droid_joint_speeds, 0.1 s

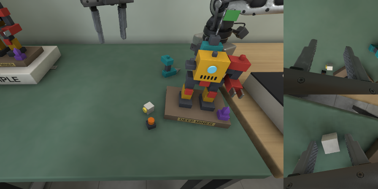R joints 117 22 -124 78 -60 75 -81, 519 -135 22, 0 0 -100, -81 -58 -1, 50. L joints 136 24 -125 82 -48 87 77, 470 140 157, 0 0 -100, 55 -83 0, 49. Torso joints 221. Base. Head 8 45. Camera 121 11 297, 70 10 -70, 14 -99 0

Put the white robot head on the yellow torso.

[0.00, 0.00, 0.00, 0.00, 0.00, 0.00, 0.00, 0.88, 0.00, 0.00, 0.00, 0.00, 0.00, 0.00, 0.00, 0.55, 0.000, 0.000, 0.000, 0.00, 0.00, 0.00]
